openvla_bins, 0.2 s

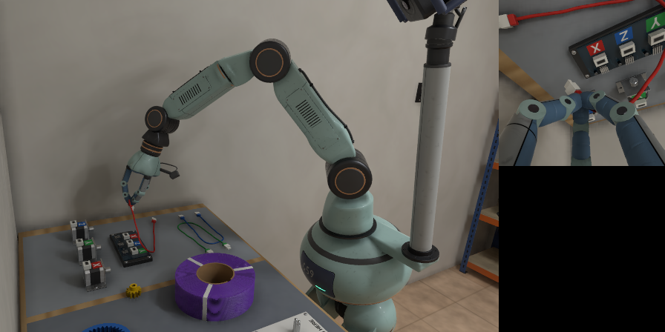R -345 98 1101, -39 91 15, -35 0 -94, 0, tips 0 -7 145, 5 1 147, -5 1 147. Base. Camera 552, 6 -96 -29

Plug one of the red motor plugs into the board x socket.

129 127 118 97 145 144 101 128 128 128 128 128 128 128 128 128 128 128 128
